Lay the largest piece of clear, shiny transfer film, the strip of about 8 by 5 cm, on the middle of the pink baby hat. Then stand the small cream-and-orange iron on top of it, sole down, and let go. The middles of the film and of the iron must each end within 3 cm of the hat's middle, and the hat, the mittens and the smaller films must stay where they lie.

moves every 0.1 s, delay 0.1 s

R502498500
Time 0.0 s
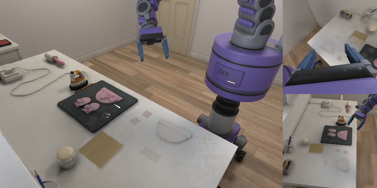C536 R515584425515563424401506485094e544502494

B502496500
R502499500 B508486500
B515473500
B522461500
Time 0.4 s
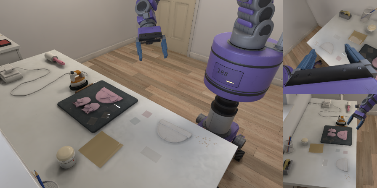C536 R511583426515564424401506485094e537502496

B526453500
B527450500
B527452500
B524459500
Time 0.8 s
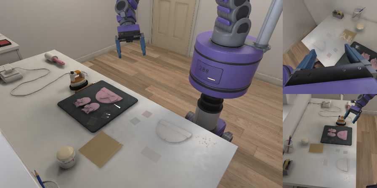C536 R486584436515563424401506485094e514502505

B519469500
B512481500
hold
hold
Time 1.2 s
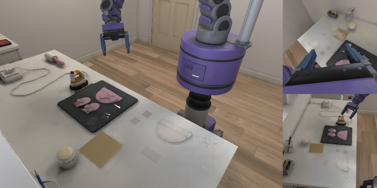C536 R474584439516563424401507485094e504501507

hold
hold
hold
hold
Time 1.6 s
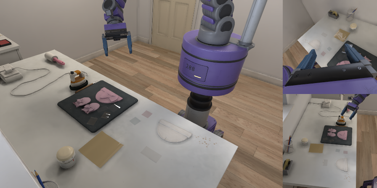C536 R477583438515563424401506485094e505501507

hold
hold
hold
hold
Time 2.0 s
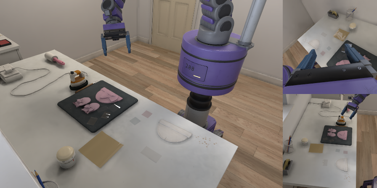C536 R476584439515563424401506485094e504502507

R504502494501502500500
R507507487502504500500
R511512479504506500500
R513517472506508500500
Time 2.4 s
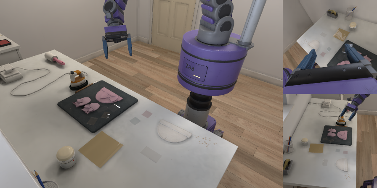C536 R478587433512565425401507491094e505502504

R517521465507510499500
R518523462507511499500
R520524460507512500500
R519524460508512500500
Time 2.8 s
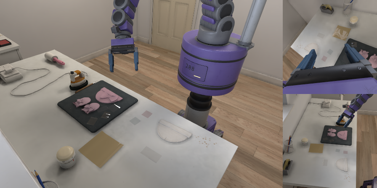C536 R485598417501573432401509507094e506505491

R520524460508512499500
R519524461508513500500
R520524461507512500500
R520524460507512500500
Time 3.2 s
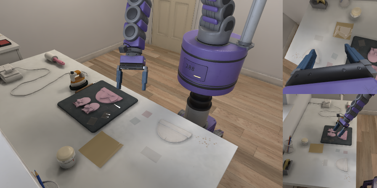C536 R495611397490581443404508528094e509510471

R519524460508513500500
R520525460508513499500
R520525460507512499500
R520524460507512500500
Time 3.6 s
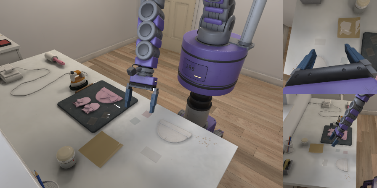C536 R502622382484587454410506544094e515515444

R519525462508512500500
R518528463507511500500
R514532465505509500500
R510536470504507500500
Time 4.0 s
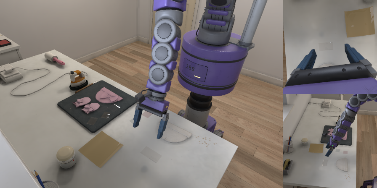C536 R509636367478592467418501558094e528522412

R504535477502504500500
R501531485
R498522492
R497513496
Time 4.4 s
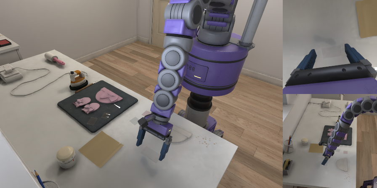C536 R510650360477593470421500561094e533535400

R498505498
hold
hold
hold
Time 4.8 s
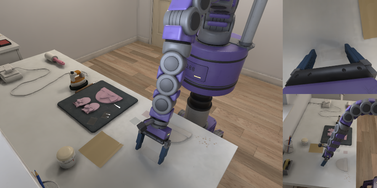C536 R510652359477592470421500561094e533537400

hold
hold
R500498503
R500497504
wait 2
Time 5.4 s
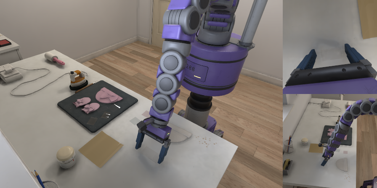C536 R510651359477592469421500561094e532537401

hold
hold
R501500502
R502502504
R503503505
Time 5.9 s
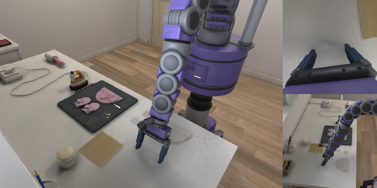C536 R510652360477592469420500561094e532537401

R502503505
R502503503
R501504502
R501504502
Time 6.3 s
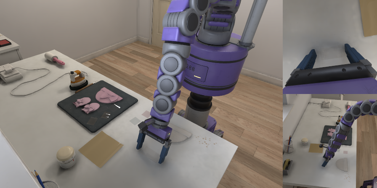C536 R511654361477592469420500561094e533540402

R500504502
R500498501
R500498502
hold
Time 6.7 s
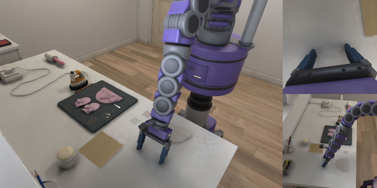C536 R511654361476592470420500561094e533540402

hold
R500499501
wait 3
R500500502500500500460
R500501502500500500460
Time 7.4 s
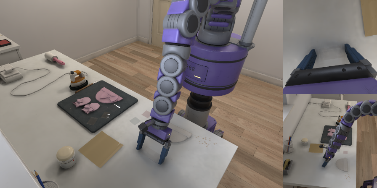C536 R510655361476592470421500561094e533540402

R501500501500500500460
R502500499499500499460
R501500500499500499490
R501500500499500499490
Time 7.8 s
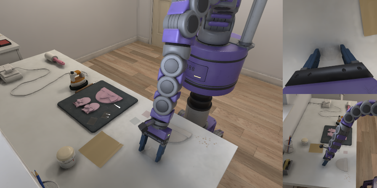C536 R510655361476592470421499561060e533540402

R501500500500500499490
R501500500500500500490
R501500500499500500490
R501500500499500499490
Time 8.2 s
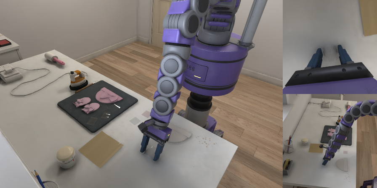C536 R510655361476592470421499561052e533540402

R501500500499500499490
hold
hold
R501500500500499499492
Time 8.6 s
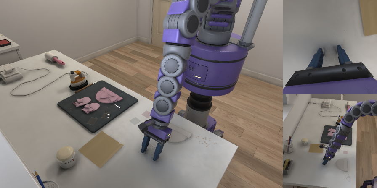C536 R510655361476592470421499561043e533540402

hold
hold
hold
hold
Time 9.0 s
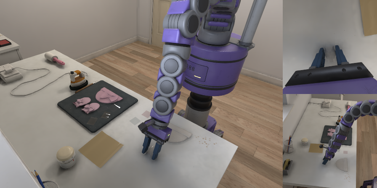C536 R510655361476593470421499561036e533540402

R501492499
R501482499499500500503
R499469502499500500503
R497462506
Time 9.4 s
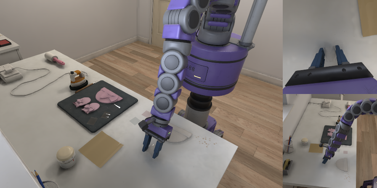C536 R511648361476592470421500561038e532533402

R490464516
R484473527500501500500
R476483536
R472492544
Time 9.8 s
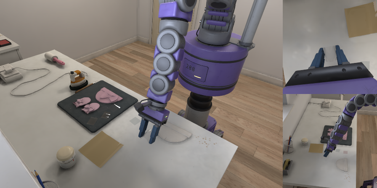C536 R504636370476592469421500561038e526522414

R470498549501501499500
R470498549
R469498548500501500500
R470499547
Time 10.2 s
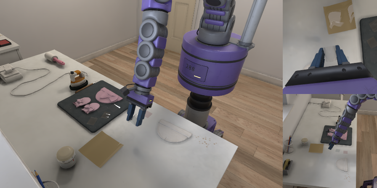C536 R491635391476592470422500562038e512522435

R471499548501501500500
R471499548501501500500
R471499548
R471500547500501500500
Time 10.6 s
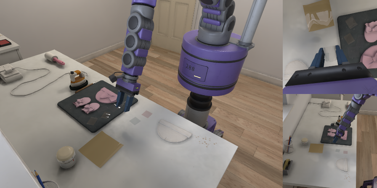C536 R478635412476593471422500563038e503522454

R471499547
R471499547501501500500
R471498547
R472498545500501500500
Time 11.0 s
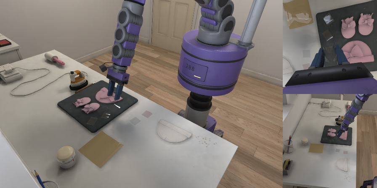C536 R466636433476593471423500564038e496521468

R473498543
R477500537501501500500
R485508527
R492516515
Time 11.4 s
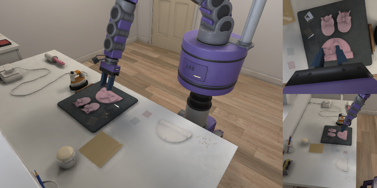C536 R455637449476593472424500565038e491523477

R496520507
R498520502
R501517500
R503512500
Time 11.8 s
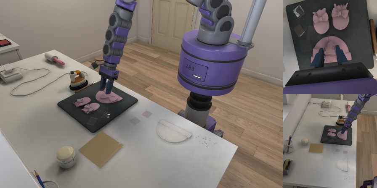C536 R454647451476593472424500565038e489531479

R502504499
hold
R501498500
hold
hold
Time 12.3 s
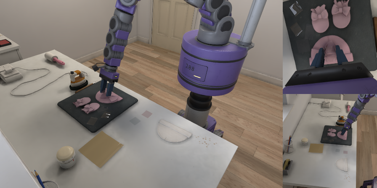C536 R454648451476593472424500565038e489533479

hold
R502498499
R503498498
R502498498
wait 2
